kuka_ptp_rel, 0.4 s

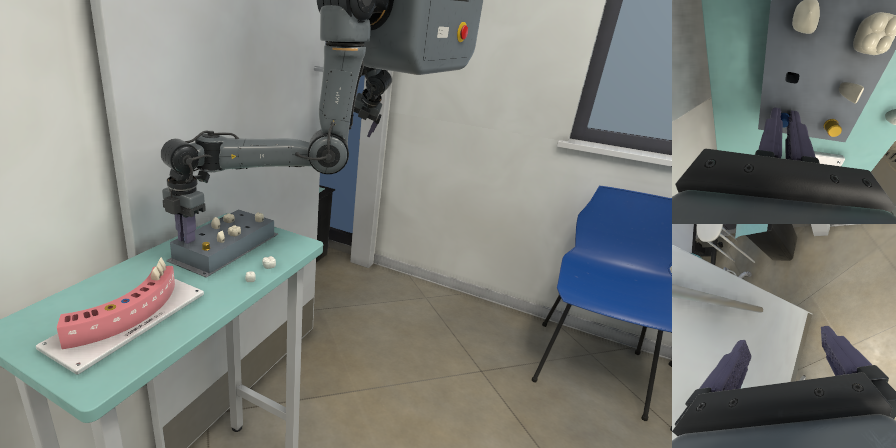R joints 85 35 -126 132 -84 -58 77, 360 -243 213, 51 -19 -84, -77 -54 -35, 94. L joints -2 0 42 94 40 -93 19, 274 536 66, 0 0 -100, -98 -18 0, 12. Torso joints 646. Base. Camera -683 1121 618, 57 -70 -42, -76 -65 6

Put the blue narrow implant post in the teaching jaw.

R: PTP_REL {A1 -0.02, A2 -0.05, A3 0.00, A4 -0.01, A5 -0.02, A6 0.00, A7 0.05}
L: PTP_REL {A1 -0.90, A2 0.99, A3 -1.31, A4 1.46, A5 1.26, A6 -1.87, A7 1.90}
L: GRIP(0.0)
